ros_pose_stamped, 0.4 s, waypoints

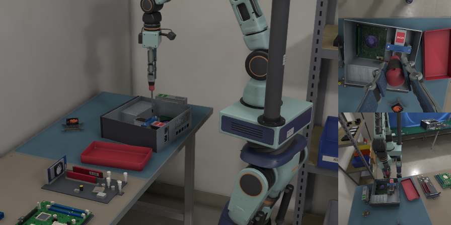R 483 53 286, 1 1 -100, -50 87 0, 29. Base. Camera -775 1574 945, 56 -73 -38, -79 -61 0
pose: {position: {x: 0.4829, y: 0.0534, z: 0.2857}, orientation: {x: -0.259, y: 0.966, z: 0.002, w: 0.004}}
gripper: {position: 0.0287}
base: {forward: 0.0000, left: 0.0000, turn_left: 0.000}

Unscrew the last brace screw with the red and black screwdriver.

pose: {position: {x: 0.4778, y: 0.0691, z: 0.2866}, orientation: {x: 0.166, y: 0.986, z: 0.003, w: 0.002}}
gripper: {position: 0.0194}
base: {forward: -0.0001, left: 0.0000, turn_left: 0.000}
